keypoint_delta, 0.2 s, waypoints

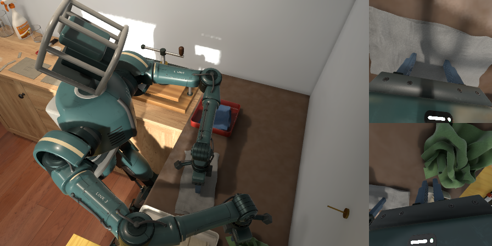R 170 946 338, -1 100 0, 23 0 -97, 14. L 67 1003 568, 1 100 0, 18 0 98, 69. Base. Camera 1017, 0 75 66, 100 -1 0

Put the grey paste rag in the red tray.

R500500500501501500501501500 L500504500498499491502501511 B500500500
